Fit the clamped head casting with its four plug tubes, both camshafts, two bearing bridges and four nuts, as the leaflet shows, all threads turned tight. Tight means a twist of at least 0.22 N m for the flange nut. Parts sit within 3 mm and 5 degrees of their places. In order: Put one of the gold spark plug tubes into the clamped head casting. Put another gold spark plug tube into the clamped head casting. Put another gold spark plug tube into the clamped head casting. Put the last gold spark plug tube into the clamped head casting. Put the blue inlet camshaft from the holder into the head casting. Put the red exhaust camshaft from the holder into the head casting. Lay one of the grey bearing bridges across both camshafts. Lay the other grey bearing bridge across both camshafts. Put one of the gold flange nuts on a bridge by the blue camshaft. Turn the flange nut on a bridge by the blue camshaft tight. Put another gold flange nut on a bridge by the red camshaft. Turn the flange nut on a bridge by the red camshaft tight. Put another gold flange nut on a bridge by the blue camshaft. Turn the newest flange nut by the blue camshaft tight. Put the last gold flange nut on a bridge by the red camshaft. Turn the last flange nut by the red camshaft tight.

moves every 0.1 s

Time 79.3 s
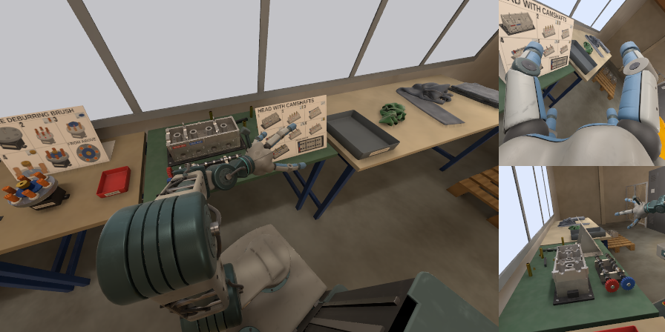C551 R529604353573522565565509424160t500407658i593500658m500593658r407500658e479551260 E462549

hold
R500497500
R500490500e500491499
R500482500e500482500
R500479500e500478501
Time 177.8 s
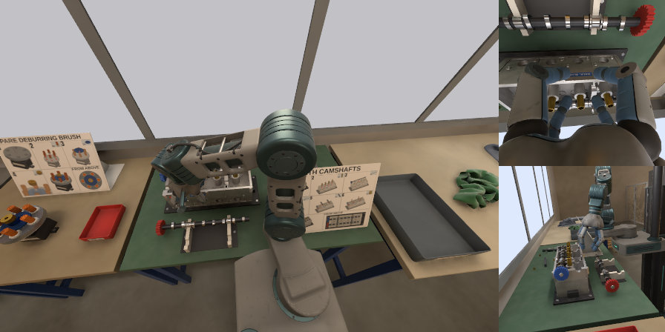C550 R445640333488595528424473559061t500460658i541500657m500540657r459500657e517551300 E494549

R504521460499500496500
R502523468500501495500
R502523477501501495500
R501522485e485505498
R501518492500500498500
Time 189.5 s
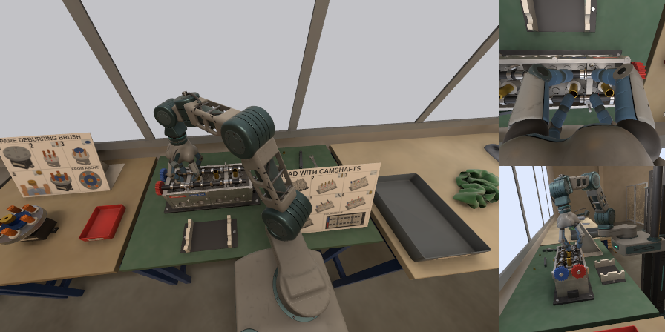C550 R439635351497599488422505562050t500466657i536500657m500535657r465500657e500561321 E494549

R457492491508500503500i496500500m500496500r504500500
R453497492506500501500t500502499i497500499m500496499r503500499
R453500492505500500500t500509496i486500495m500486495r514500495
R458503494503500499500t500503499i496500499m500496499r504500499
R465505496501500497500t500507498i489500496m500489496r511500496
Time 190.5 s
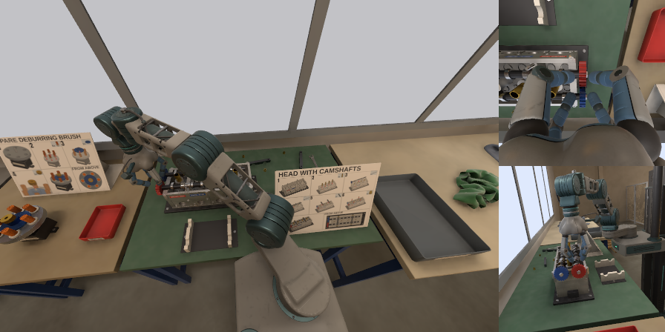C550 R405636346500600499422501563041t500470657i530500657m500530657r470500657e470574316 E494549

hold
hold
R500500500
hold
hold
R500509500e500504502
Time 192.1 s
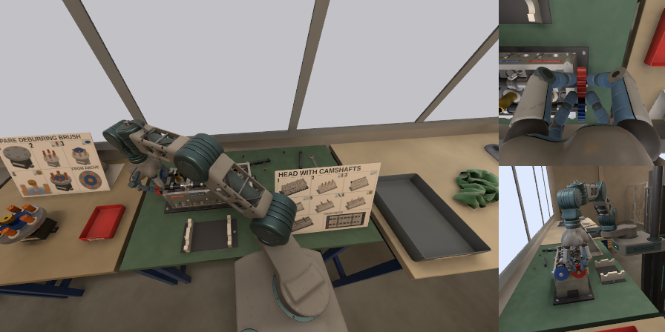C550 R404646346500600500422500562031t500475657i525500657m500525656r475500657e470577317 E494549

Rt500503501i497500501m500498501r503500501
Rt500503501i496500501m500497501r504500501
Rt500499500i495500500m500495500r505500500
Rt500501499i498500499m500499499r502500499
Rt500505497i493500496m500494496r507500496
Rt500509496i488500493m500489494r513500493
Rt500510496i485500492m500485493r516500492
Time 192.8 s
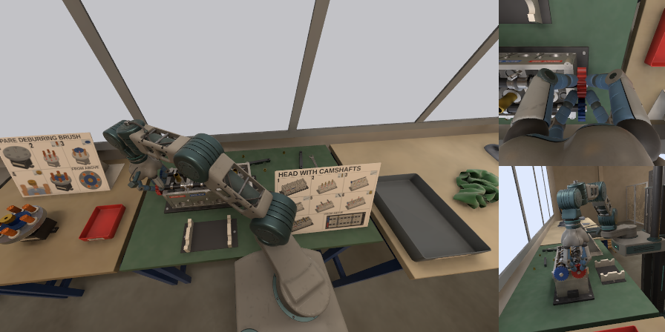C550 R404647346500600500422500562023t500479656i521500657m500521656r479500657e471577317 E494549

Ri486500493
Rm500487494
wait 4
R500498500
hold
hold
R500498498506500501500
R500499496511500501500
R501499495513500501500
R501499496513500501500
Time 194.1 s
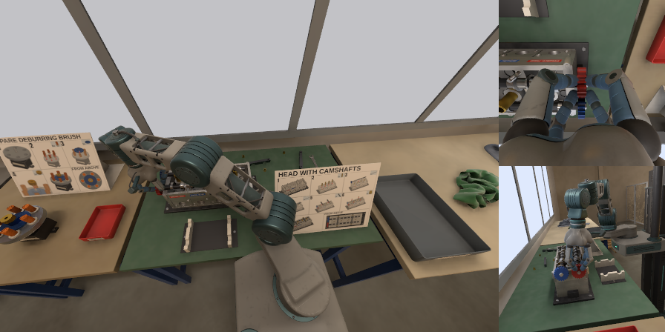C550 R404647345498599511422492562023t500479656i521500656m500521656r479500657e471574311 E494549

R501499496513500501500
R501499495513500501500
R501499495513500501500
R501500495513500501500
R501500495513500501500
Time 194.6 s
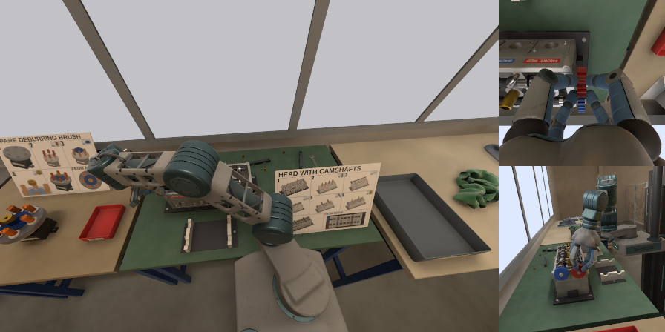C550 R404647343496594534422476558023t500479656i521500656m500521656r479500657e472570301 E494549

R501500496512500501500
R501499497508500500500
Rt500506498i490500496m500490496r511500495
Rt500502500i497500499m500497499r504500499
Rt500499500i501500500m500501500r499500500
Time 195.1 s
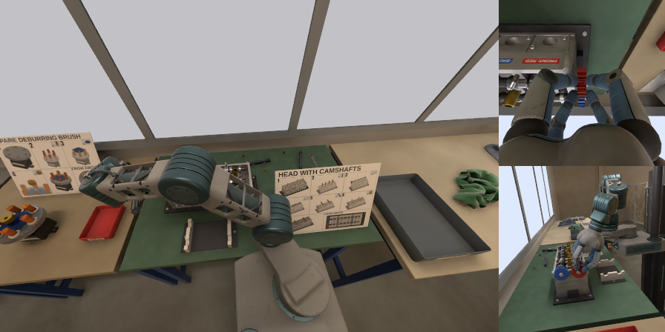C550 R405647343495590544423469555024t500478657i521500657m500521657r478500657e471569297 E494549

Rt500497500i503500500m500503500r497500500
Rt500496499i504500499m500504499r496500499
hold
hold
Rt500499500i502500500m500501500r498500500
Rt500499501i502500501m500502501r498500501
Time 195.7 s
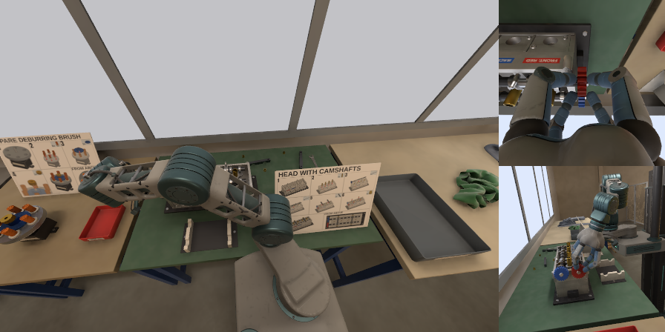C550 R405647343495589544423469555034t500474656i527500657m500526656r473500657e471569297 E494549

Rt500498501i502500501r498500501
Rm500502501
Rt500498501
Rr499500500
Rt500498501
Rt500497501
R501495498
R501486493
R500478498497500500500t500497500i503500500m500503500r498500500
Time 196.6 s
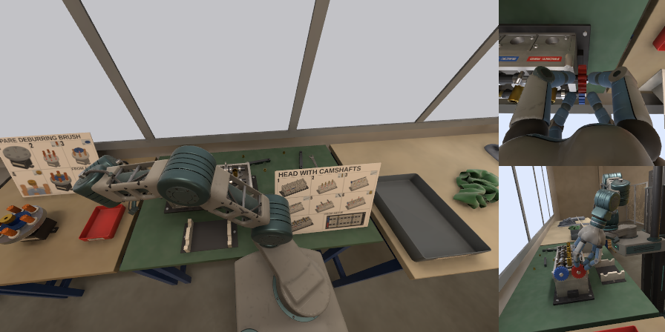C550 R405643341495590544422469555038t500471658i528500657m500528657r472500657e471568296 E494549

R499474513491500500500t500499500
R497479529488500499500
R496487537488500498500
R496494534489500499500
R497499528492500499500
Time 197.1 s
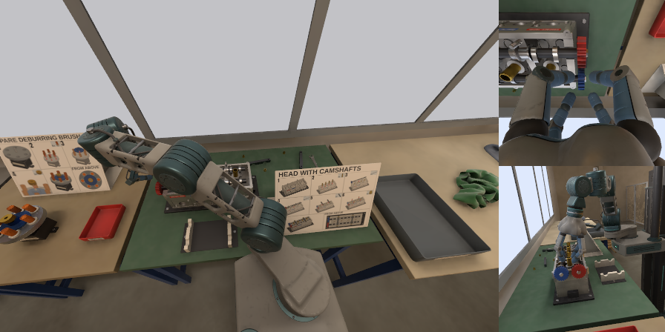C550 R403635356497597525422483560041t500470658i530500657m500530657r470500657e466571305 E494549

R499501521495500500500
R498503511497500500500
R500502507498501500500
hold
R499500500500500500500
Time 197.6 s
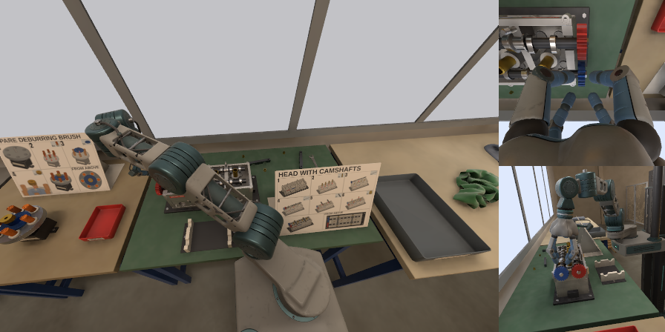C550 R403636360498598520422486561042t500470658i530500657m500531657r470500657e460576308 E494549

hold
hold
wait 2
R500509502
R500519504
R501521506e509513514
